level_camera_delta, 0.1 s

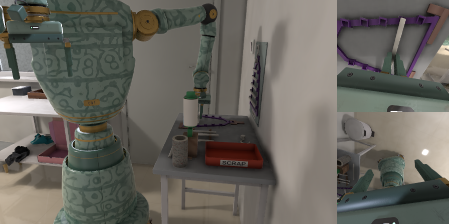R -314 77 590, 0 100 0, -94 0 -35, 110. L 157 386 1168, -1 100 0, -98 -1 18, 8. Base. Camera 416, 0 30 96, 100 1 0

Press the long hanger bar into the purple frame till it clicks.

R500500500 L500506500500500500492 B500500500
